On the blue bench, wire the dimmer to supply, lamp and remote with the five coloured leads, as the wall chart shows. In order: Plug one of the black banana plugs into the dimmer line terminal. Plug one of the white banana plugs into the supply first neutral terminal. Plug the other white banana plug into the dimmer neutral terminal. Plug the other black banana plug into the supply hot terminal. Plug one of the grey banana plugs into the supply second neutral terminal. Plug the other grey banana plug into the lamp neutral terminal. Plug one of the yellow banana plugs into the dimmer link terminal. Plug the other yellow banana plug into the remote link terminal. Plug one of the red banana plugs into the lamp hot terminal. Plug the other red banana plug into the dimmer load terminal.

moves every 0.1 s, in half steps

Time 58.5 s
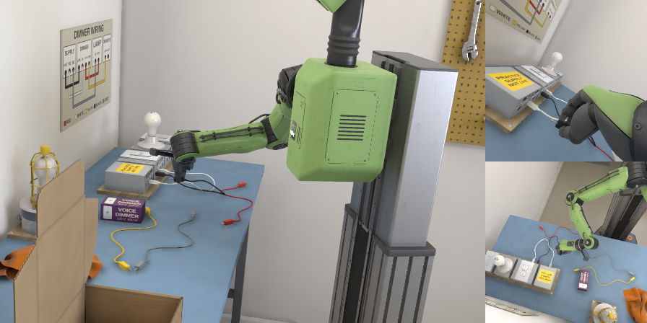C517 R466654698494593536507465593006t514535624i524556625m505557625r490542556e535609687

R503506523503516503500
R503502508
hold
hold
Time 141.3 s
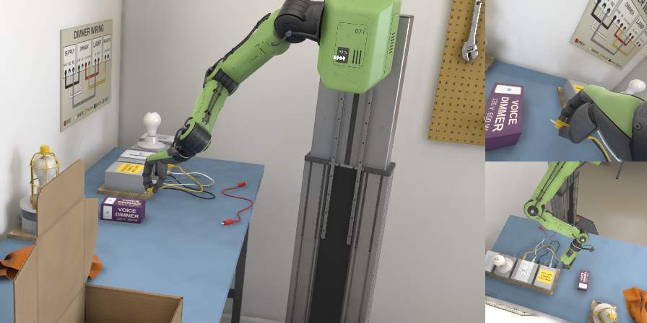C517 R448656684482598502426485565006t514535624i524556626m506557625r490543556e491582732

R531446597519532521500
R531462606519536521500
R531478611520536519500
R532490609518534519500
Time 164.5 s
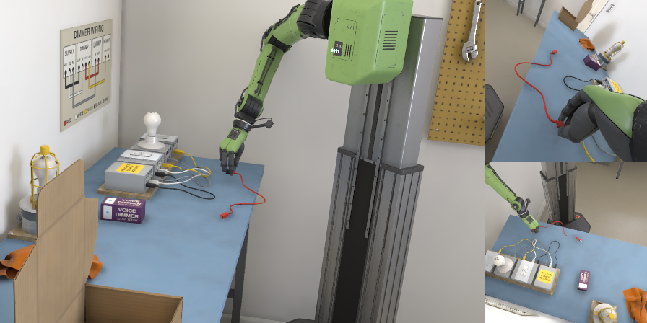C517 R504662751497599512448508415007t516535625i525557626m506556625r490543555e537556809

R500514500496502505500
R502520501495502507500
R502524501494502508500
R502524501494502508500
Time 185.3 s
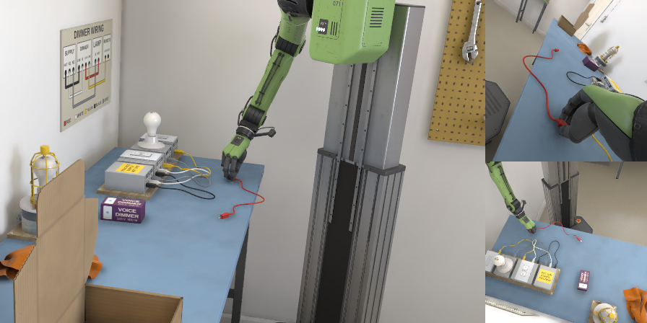C517 R506670757490599504450498414006t514537624i524559625m506558625r490540559e545556795

R498456495483486495500
R499446487481482494500m499487493r500501498
R503468471496486500500
R506496459514492508500
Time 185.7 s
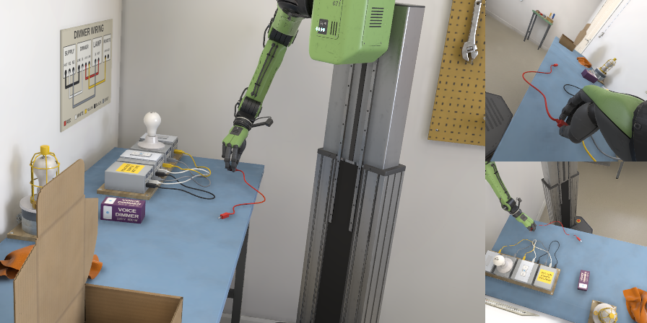C517 R506661754493600493459491409006t514537624i524559625m506558625r490542556e539549798

R507506464518496510500
R505506478510500506500
hold
R501502498502500501500
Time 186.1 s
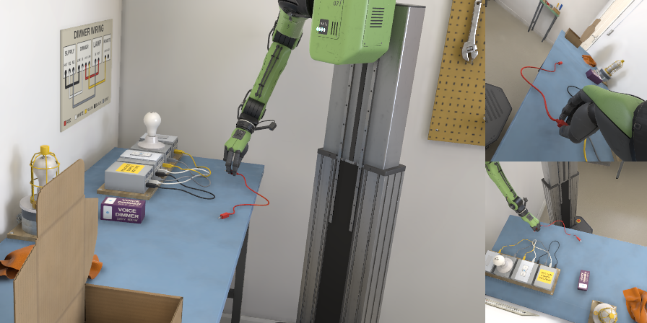C517 R507662749488599502460497408006t514537624i524559625m506558625r490542556e543551797

hold
hold
R500504500499502502500
R502512501498504504500t505525489r500501500
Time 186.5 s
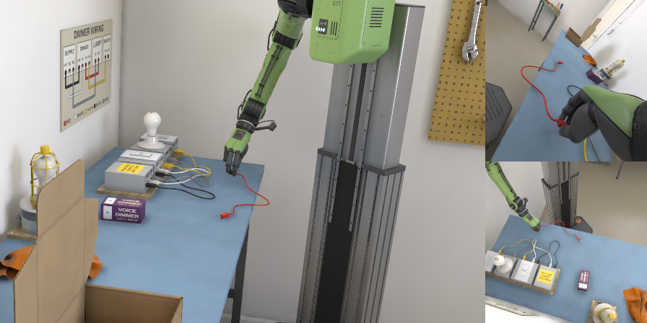C517 R507662749488599502460497408006t514537624i524559625m506558625r490542556e543551797

R502522501500504504500
R501526498500506506500
R501524498500504506500
R501520498500502504500
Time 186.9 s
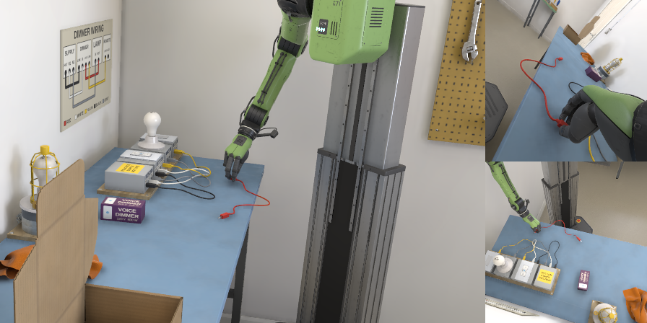C517 R507667749484599502457495410006t514537624i524559625m506558625r490543556e548557794

R500514500501502503500
R500508500
hold
hold
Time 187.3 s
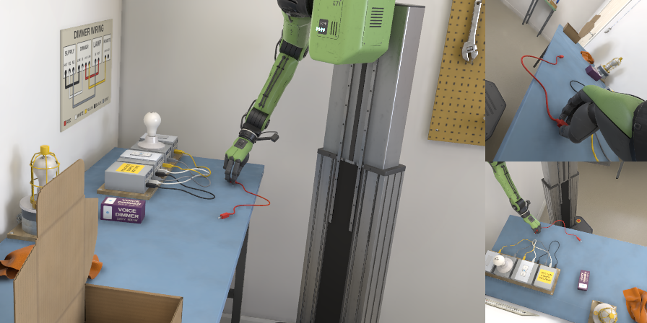C517 R507669749482598503456495410006t514537624i524559625m506558625r490543556e550559792

hold
R500500500500500500500t502513496i499494498m500493497
R500498500t501500500i500499500m500499500
Rt500499500i500502500m500501500
R500498500t500498500i500503500m500503500
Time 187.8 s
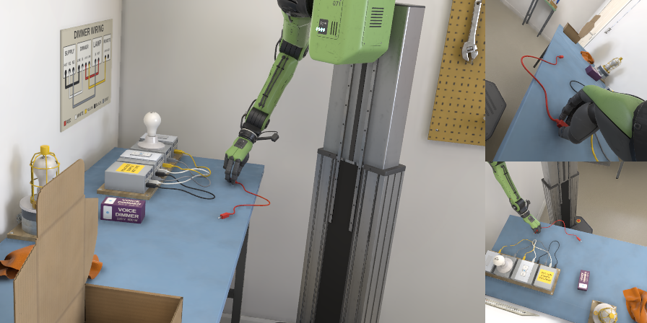C517 R507669749482598503457495410010t514534624i524560625m506559625r490543556e550559792

R500498500i500503500m500503500
R500496500498500499500t500499500
R498488499496498498500t500498500i500500499
R497478501495498496500t500496500i500502500m500503500r500498504
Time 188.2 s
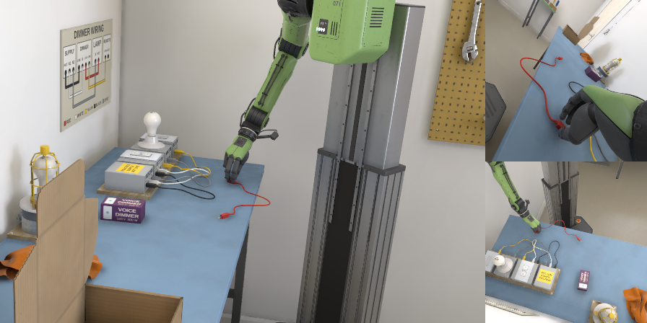C517 R507667749484599501457494410014t514533624i524562625m506561625r490543556e549558793

R496460500495500485500t500495500i500503500m500504500r500497506
R494450498496506474500r500497507
R494458493501524466500t501498500r500499506
R494472493509542463500
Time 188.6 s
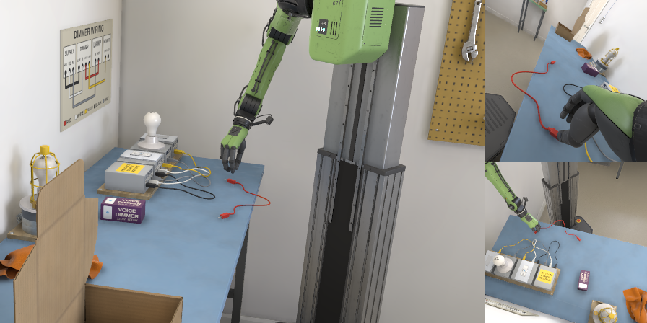C517 R506659748504600501446503416022t515529624i524565625m507565625r490540564e538548798

R497480492516552468500r500501503
R499486493517558475500
R501490498515562480500r500500501
R503492503513562484500
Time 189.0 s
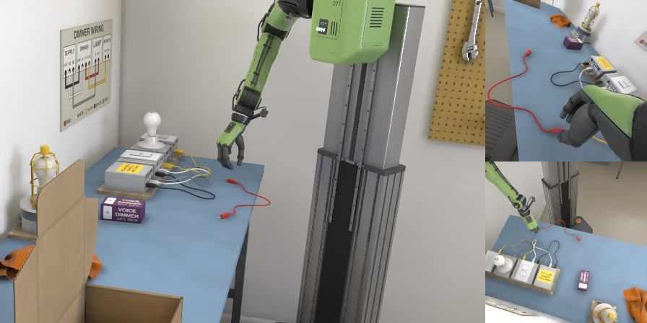C517 R507655748525597505418524448022t515528624i524565625m507565625r490540566e533544799

R503494503510564487500
R504494502508566490500
R504496502508566492500
R504496502506564496500
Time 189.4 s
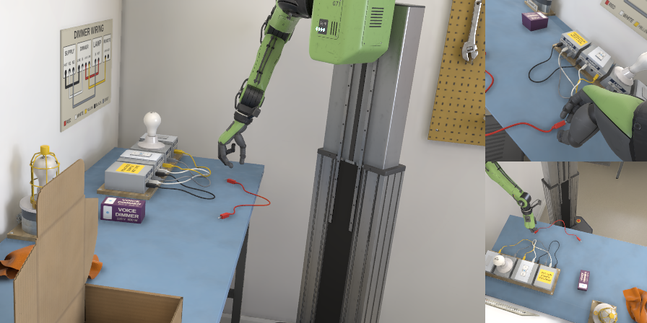C517 R508654748532595496405532494022t515528624i524565625m507565625r490540566e536546799

R504498502505564498500
R504500502504566500500
R504502500506566500500
R506502500506566502500
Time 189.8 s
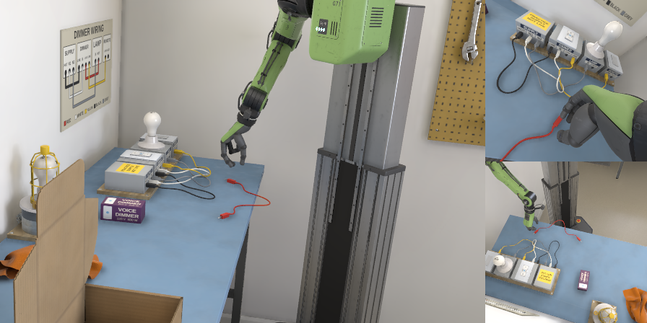C517 R509654748528595485415532542022t515528624i524565625m507565625r490540566e542552796

R506502500506566502500
R506502500507564503500
R506504500509564504500
R507506499508564506500
